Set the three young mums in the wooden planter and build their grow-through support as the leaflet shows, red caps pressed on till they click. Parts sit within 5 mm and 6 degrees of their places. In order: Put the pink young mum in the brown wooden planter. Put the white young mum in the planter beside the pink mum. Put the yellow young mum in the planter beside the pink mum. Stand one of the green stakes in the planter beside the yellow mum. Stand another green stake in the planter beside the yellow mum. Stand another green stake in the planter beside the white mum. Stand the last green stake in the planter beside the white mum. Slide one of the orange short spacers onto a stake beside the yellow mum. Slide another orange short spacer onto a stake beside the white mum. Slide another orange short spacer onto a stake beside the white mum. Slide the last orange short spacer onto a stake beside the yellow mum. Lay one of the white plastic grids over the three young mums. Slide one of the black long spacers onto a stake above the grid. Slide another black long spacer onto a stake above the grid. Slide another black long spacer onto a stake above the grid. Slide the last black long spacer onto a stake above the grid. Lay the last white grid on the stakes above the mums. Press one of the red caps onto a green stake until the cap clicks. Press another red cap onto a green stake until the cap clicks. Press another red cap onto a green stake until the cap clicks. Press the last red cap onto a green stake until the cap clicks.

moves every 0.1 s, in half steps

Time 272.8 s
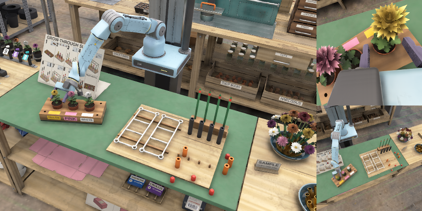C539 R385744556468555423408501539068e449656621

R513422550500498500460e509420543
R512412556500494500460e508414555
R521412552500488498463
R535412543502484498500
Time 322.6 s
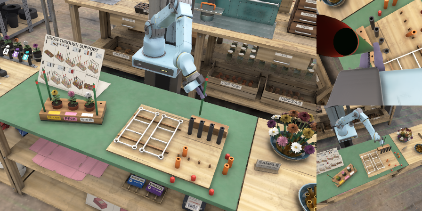C539 R566708531554569451434499425009e538630624

R394480523502536500500e477452538
R392482523502538500500
R396484523502538502500
R393486527500536502500
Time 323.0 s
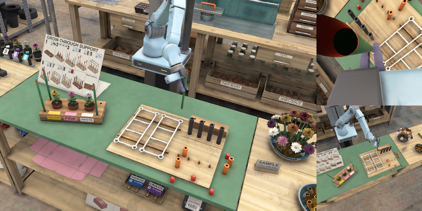C539 R543704536538570439415499447009e533621632

R393488529500536500500
R393490529502536500500
R394490531502536500500
R394492533500538500500e489480522
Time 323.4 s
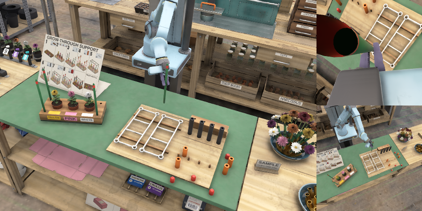C539 R519702543520570431404500472009e527614638

R394494533500538500500
R396498534500536502500
R393500537500536500500
R395504539500536500500
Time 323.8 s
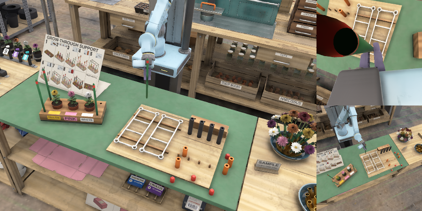C539 R496701551500570428400500500009e525611641

R396506540498536500500
R396510542498538502500
R398514542500538502500
R400520545500538500500
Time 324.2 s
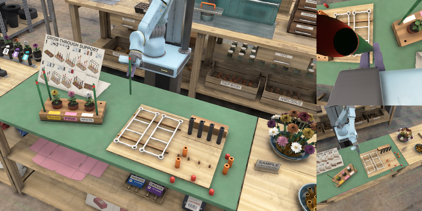C539 R474704561480569430404500528009e525612640

R399524547500536500500e496518472
R403526548500532502500e489522467
R407528548500528500500
R414530546500520500500
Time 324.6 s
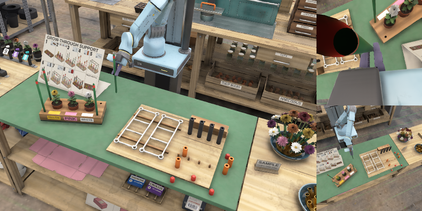C539 R453710572465569437413500549009e523616633

R425528542500510500500
R448522529
R467514519
R486506509
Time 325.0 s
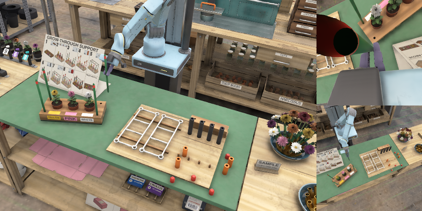C539 R442714577463569437414500551009e516620627

R495502503
hold
hold
hold
R496504491e495504497
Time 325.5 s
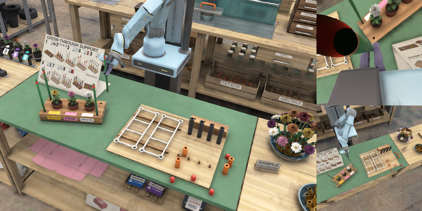C539 R442714577463569437414500551009e516621627

R488510479e491512486
R477516464500502502500e486526472
R471520454
R473526455500500502500
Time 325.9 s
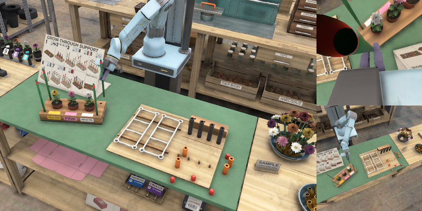C539 R437718569462568438414499551009e513625621

R476526462
R485524474500500502500
R492526488
R497528495
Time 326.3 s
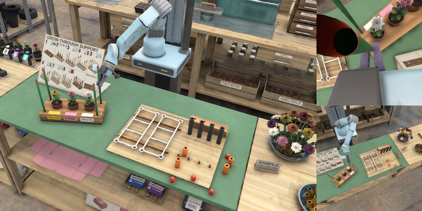C539 R434724564461568437414498551009e511633615

R498530500
R500536500
R500540500
R500534500e498528481
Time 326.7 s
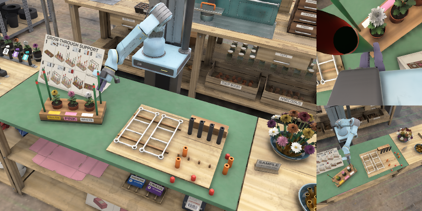C539 R434732564461568437414498551009e512640610

R500524500500500500510e496518489
hold
hold
hold
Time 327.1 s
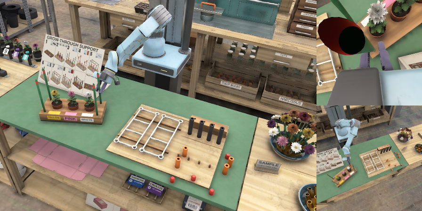C539 R434734564461568437414498551019e512642608

hold
hold
R507492506
R517482514
R527468527
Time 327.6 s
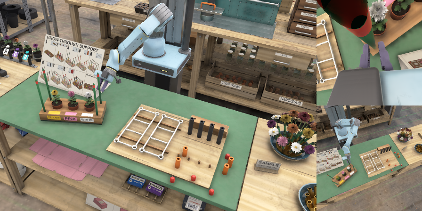C539 R437731566461568437414498551019e513640610

R537458535500498500519
R558456526498490502500
R578460508498484502500e546454543
R592472484496480501500e549466538
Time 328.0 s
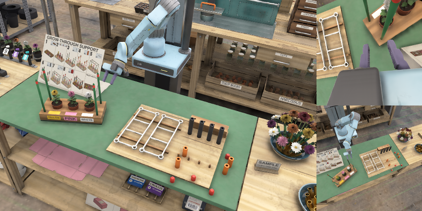C539 R451722570466566433410498544038e521630618

R598482467494476501500e551482528
R597490452493476503500e550498515
R591494441493476503500
R585500431494474501500
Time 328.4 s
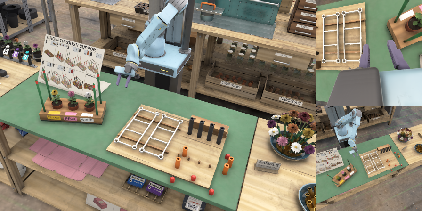C539 R471720559478563425404499527038e532629622

R579504426494474501500
R576506421496476501500e515520489
R574510420498476500500e507520485
R572516420498474498500e503526480
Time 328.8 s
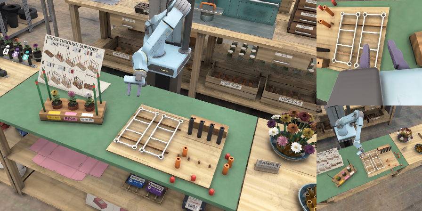C539 R487722542493561421400499508038e536633620

R571520422500474498500e501530478
R572522426502476500500e499532475
R576524429502476500500
R579528432500474498500
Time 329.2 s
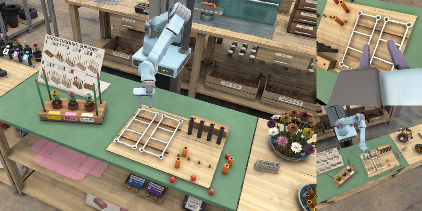C539 R504727525509562422401500489038e537640615

R580530436500476498500
R580532438500480500500
R581534441500486500500
R581534443500492500500
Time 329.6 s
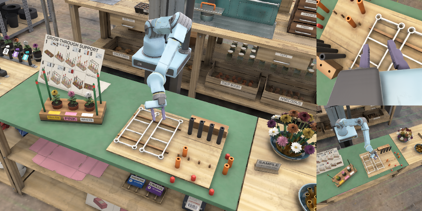C539 R522734512519562424403500476038e539650609

R583536443
R582536445
R582536447e512556482
R575532451
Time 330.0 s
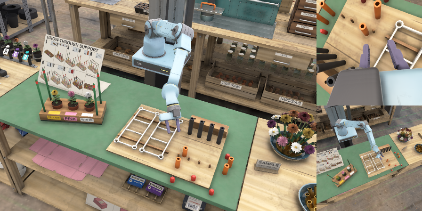C539 R540742499520562424403500475038e543663605

R564528455
R548522468
R527512482
R512504492
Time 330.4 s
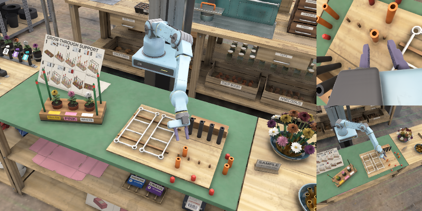C539 R548746493520561424403500475038e542672602

hold
hold
hold
hold
R501506494
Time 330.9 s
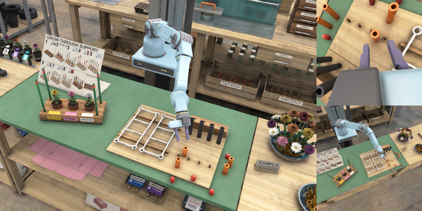C539 R549746493520561424403500475038e542672602

R503514486
R504524474502500500500
R504530464502500502500
R502530464
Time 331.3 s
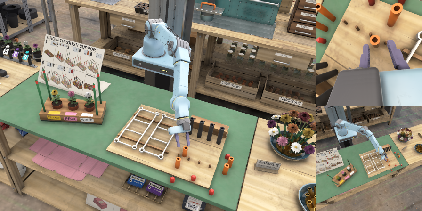C539 R550752487519562424403499475038e539680599

R505526468
R503516478
R499512485
hold
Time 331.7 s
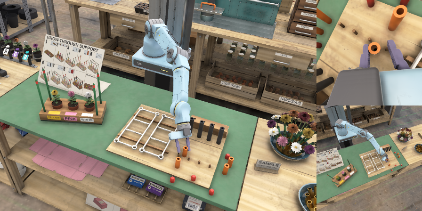C539 R550755483519562424403499475038e538692598

hold
hold
R500500500500500500462
hold
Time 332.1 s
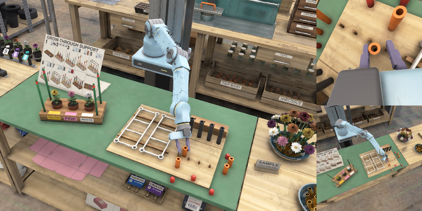C539 R550755483519562424403499475031e538693598

hold
hold
hold
hold
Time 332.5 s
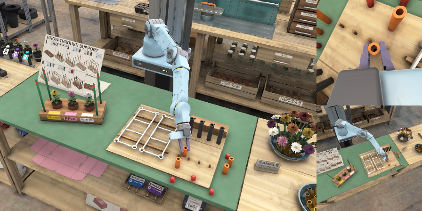C539 R550755483519562424403499475021e538693598

hold
R500496500
R500488500
R500478500
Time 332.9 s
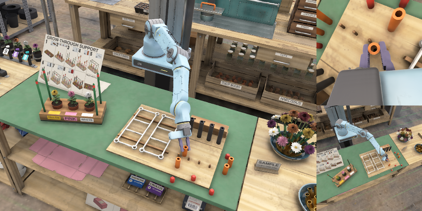C539 R550753483519562424403499475021e538692598

R500472500
R500474500
R500484502
R500494500
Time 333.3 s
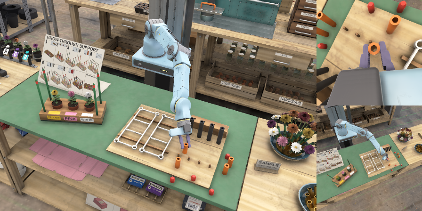C539 R550749483519562424403499475021e538688598

hold
hold
hold
R494490501
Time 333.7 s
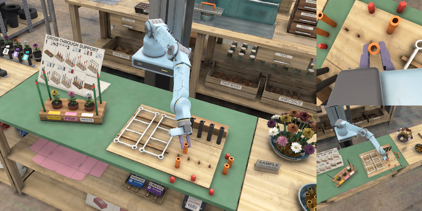C539 R550749483519562424403499475021e538688598

R487478503
R473458508500498500500
R458446511500496500500
R443436516500492500500
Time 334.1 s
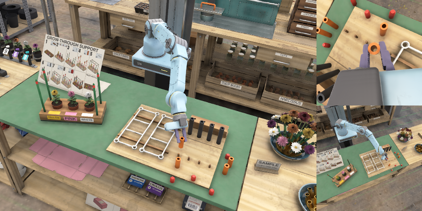C539 R543739485521562424404499473021e535678599

R432434519500490500500
R423434523500488500500
R420440525502488500500e448432513
R420444527502488498500e452442514
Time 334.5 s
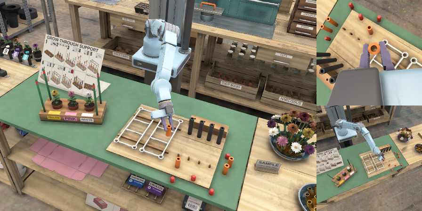C539 R526725490527562427406499465021e524661601

R418448526500488498500
R412448525500488500500
R414450527500488500500
R416450528500490500500
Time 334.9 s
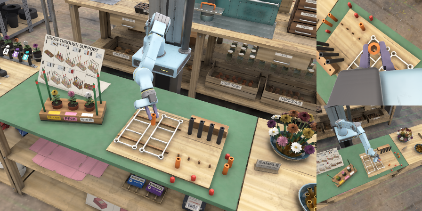C539 R508714496533562429410500457021e511650604

R414452526500490500500
R413452523500488500500
R411454523500488500500e446488510
R411454521500488500500e447496508
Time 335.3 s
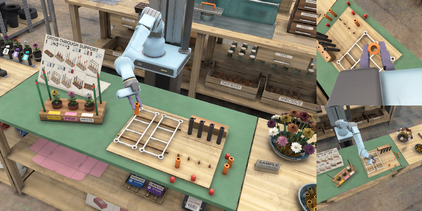C539 R488704501539562432414499449021e499645607

R412456519500488498500e441502507
R410456516500488498500e436510504
R411456514500488500500e434518501
R416462509500490500500e436528500
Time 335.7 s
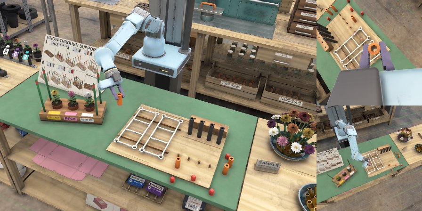C539 R469694505545562436419500442021e486647608

R423466505500494500500e443532499
R446476504
R467484501500498500500
R485492501
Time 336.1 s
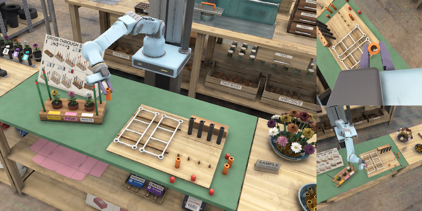C539 R459690505547563438420500440021e476652608

R494498499
hold
hold
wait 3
B500496500
